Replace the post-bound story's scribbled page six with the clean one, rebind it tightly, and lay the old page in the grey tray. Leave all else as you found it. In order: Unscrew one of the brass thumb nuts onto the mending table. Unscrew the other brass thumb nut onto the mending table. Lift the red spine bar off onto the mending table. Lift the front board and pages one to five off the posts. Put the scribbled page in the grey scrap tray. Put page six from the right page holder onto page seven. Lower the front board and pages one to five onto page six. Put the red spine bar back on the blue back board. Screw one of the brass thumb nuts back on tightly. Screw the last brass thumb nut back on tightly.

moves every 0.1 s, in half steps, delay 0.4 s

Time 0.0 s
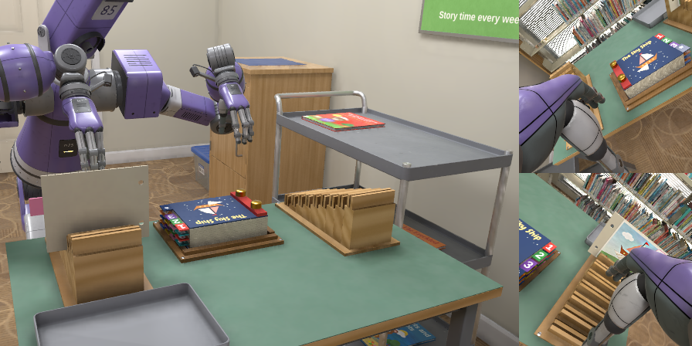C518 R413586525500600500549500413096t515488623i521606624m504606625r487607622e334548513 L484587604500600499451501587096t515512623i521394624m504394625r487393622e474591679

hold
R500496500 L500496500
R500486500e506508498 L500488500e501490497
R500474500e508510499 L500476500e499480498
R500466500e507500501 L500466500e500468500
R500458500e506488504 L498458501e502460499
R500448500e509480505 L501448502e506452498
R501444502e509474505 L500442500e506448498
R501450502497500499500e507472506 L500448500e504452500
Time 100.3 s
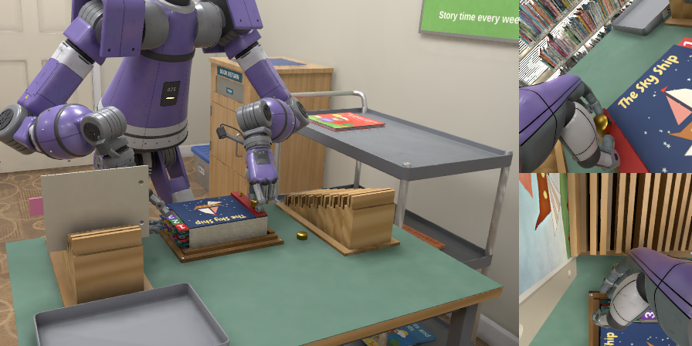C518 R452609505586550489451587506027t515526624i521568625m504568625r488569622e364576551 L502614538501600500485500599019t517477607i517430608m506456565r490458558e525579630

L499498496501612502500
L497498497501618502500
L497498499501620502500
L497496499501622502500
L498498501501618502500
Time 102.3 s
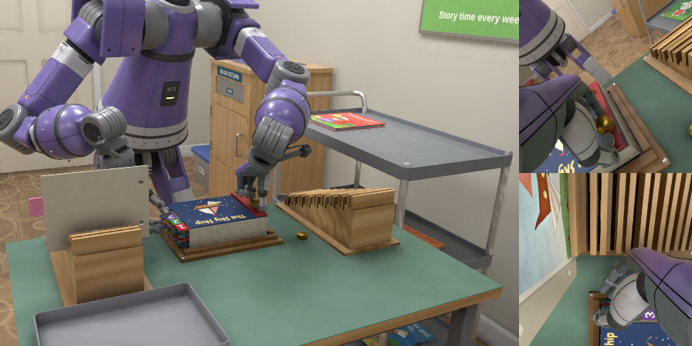C518 R452610505586550489450587506027t515526624i521568625m504568625r488569622e364576551 L501613538500600499540499408014t517474607i517433608m506457574r490460566e519547583

L500500500500468500500t500493498i501508497
L499500498500422500500m500500497r500500497e543512537
L501502497500390500500t501493498i502508497m500500497r500500497
L502502499498382501500m500500497
L502502499498380501500i501508497m500500497r500500497e566530599
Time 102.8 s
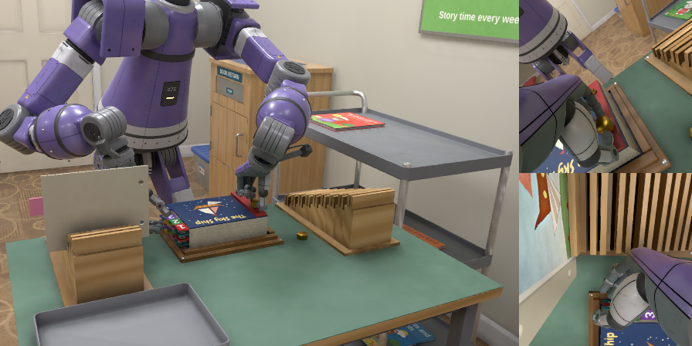C518 R452610505586550489450587506027t515526624i521568625m504568625r488569622e364576551 L501613538500600499544499410011t517472606i518435607m506457572r490460564e519548583

L502502499500380500500t501493497m500500497r500499497
L503504501500382500500
L503504501498384501500m500500497r500499498
L501504502498386501500e518534592
L498504501498388501500m500499498r500499498e480568584
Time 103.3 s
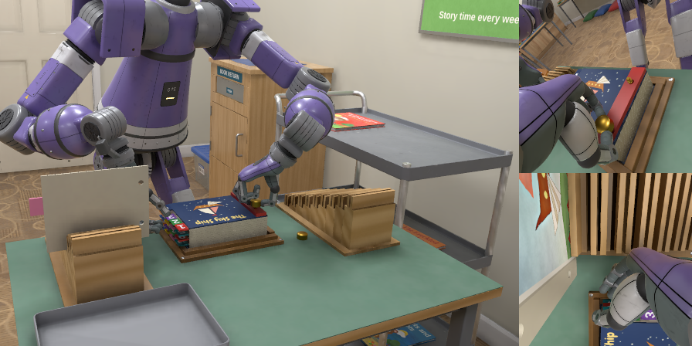C518 R452609505586550489451587506027t515526624i521568625m504568625r488569622e364576551 L501613537501600499598499480010t517472606i518436607m506457568r490460560e534554600

L499506503500388500500e455584570
L501506502499386498500
L499506503499384498500m500499499r500499499
L498504501499382498500
L498504501499382498500
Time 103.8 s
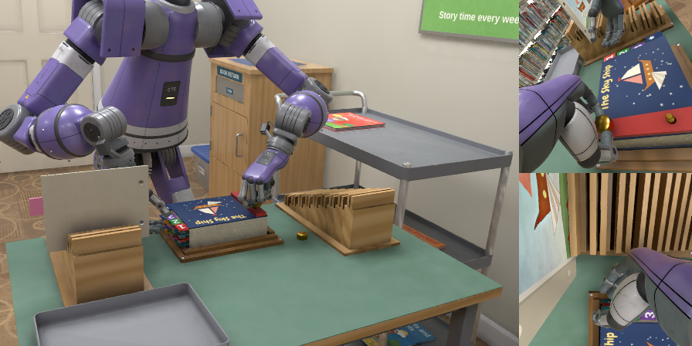C518 R452610505586550489450587506027t515526624i521568625m504568625r488569622e364576551 L502613538500600500556500583011t517472606i518436607m507456564r490458557e540564625

L498504501499378496500
L498502501500380496500e398538440
L496502501501378497500
L496500501501394497500e414508431
L496498501501444497500
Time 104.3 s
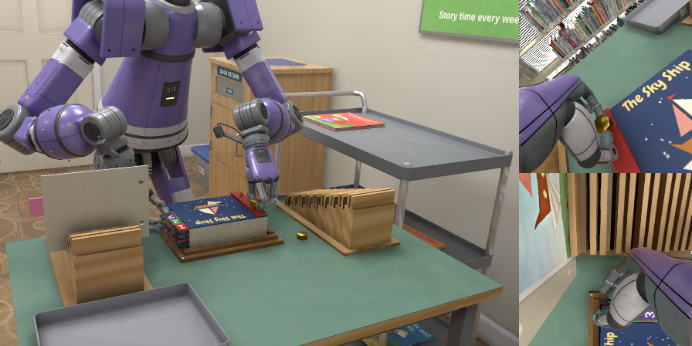C518 R452609505586550489450587506027t515526624i521568625m504568625r488569622e364576551 L502613538499600499454500589011t517471606i518436608m506455563r490457555e521582630

L498496501
Lt501495498i501508497
Lt501497498i501505498
Lt501498499r500500501
Lm500501501
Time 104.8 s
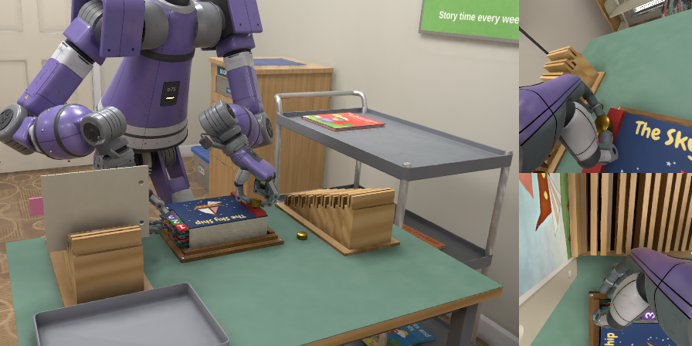C518 R452610505586550489450587506027t515526624i521568625m504568625r488569622e364576551 L502613538499600499404500527011t517471606i518436608m506455563r490457555e500587615

L500496500r500501502
L499488498500504500500m500501502
L502482499500510500500
L512480497500518500500
L522484495500526500500
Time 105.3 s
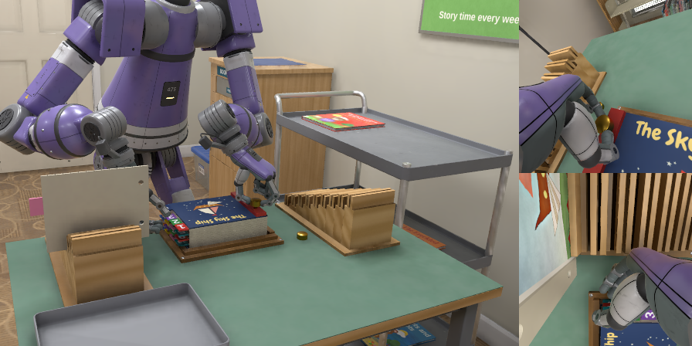C518 R452610505586550489450587506027t515526624i521568625m504568625r488569622e364576551 L502613538500600499404500528011t518472607i518435608m506455563r490457556e500587615

L527492493502532499500
L531498492500534500500
L533498491500534500500
L533498491500534500500t499498498
L533500491501534502500e546484523
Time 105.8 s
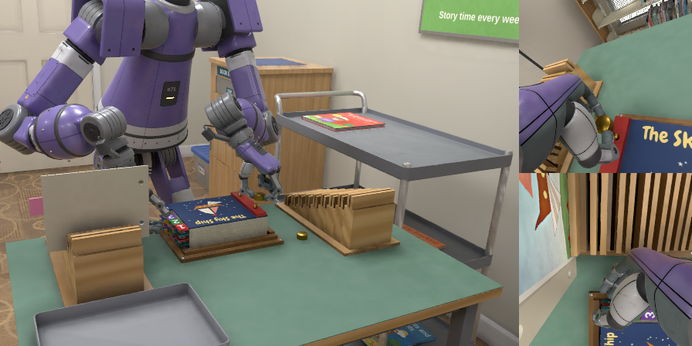C518 R452610505586550489450587506027t515526624i521568625m504568625r488569622e364576551 L505608538500600499409500542011t518472607i518436608m506456565r490458557e504586616

L534502493499534503500e546484523
L534502493498534501500e542484524
L532516494500532500500t500498499e534486525
L530542494500528500500e524490527
L526570496500522500500e511500528
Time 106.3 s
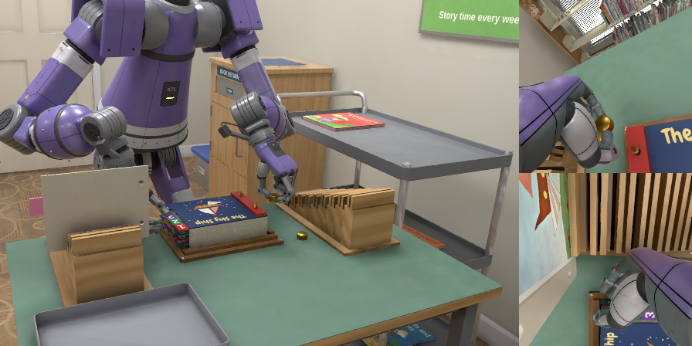C518 R452609505586550489451587506027t515526624i521568625m504568625r488569622e364576551 L514608535500600500428500569011t518472606i518435608m506456565r490458557e515583622

L515588500t500497498i501506498m500499499e494510524
L507586501t500496498r500499499
L501570504498500501500t500495497i501507497m500499498
L501546502t500494497i501508496
L501528502500500500500i501507497
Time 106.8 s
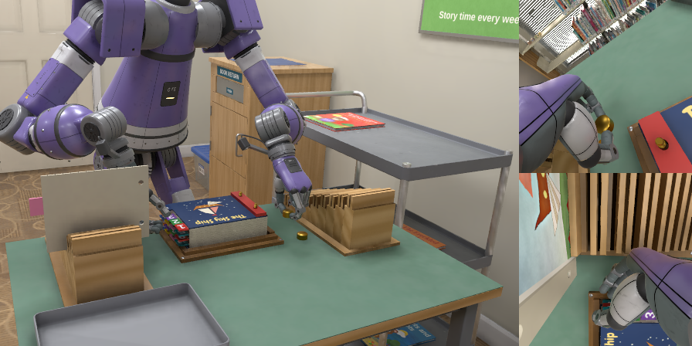C518 R452610505586550489450587506027t515526624i521568625m504568625r488569622e364576551 L522619534500600500447500585011t518472607i518435608m506456565r490458557e523581628

L500514500t500497498i501505498r500500499
Lt500498499r499500500
Lt500497498m500500501
Lt500496498i501506498
hold
